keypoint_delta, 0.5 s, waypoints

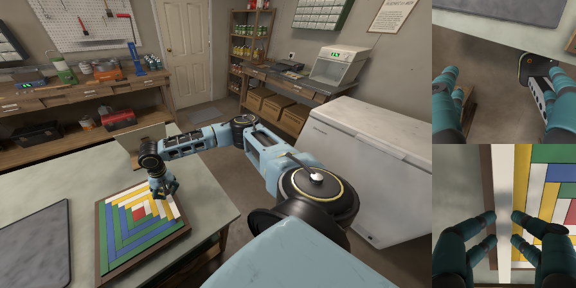R -202 543 309, 0 100 0, -84 0 -55, 16, tips 19 -16 130, 19 16 130, -19 16 130, -19 -16 130. L -528 309 -155, 0 100 0, 68 0 73, 112, tips 19 66 131, 19 -66 131, -19 -66 131, -19 66 131. Base. Head -47 42. Camera 612, 0 67 74, 100 0 0

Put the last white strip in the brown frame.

R504511502488500491512500508t500511496i500483493m500483493r500517493 L500500500 B500500500
